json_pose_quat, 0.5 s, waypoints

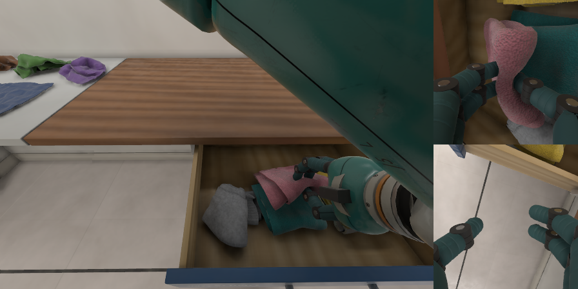R 305 -497 854, 13 24 -96, 91 35 21, 48, tips 0 -33 146, 12 32 147, -12 32 147. L 349 -174 772, 61 2 -80, -80 -1 -61, 7, tips 0 14 145, 12 -11 147, -12 -10 147. Base. Head 0 45. Camera 189 0 1037, 71 0 -71, 0 -100 0
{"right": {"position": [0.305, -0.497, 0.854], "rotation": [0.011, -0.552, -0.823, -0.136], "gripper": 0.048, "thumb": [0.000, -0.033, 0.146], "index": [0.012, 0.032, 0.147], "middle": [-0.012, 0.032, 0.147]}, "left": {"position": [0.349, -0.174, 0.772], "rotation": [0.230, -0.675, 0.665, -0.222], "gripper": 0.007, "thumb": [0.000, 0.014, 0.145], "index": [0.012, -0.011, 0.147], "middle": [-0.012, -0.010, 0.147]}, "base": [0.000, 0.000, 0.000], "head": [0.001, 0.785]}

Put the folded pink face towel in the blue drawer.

{"right": {"thumb": [0.000, -0.033, 0.145], "index": [0.012, 0.033, 0.147]}, "left": {"position": [0.340, -0.174, 0.765], "rotation": [0.217, -0.677, 0.671, -0.210], "gripper": 0.000, "thumb": [0.000, 0.002, 0.140], "index": [0.012, 0.000, 0.142], "middle": [-0.012, 0.001, 0.142]}}
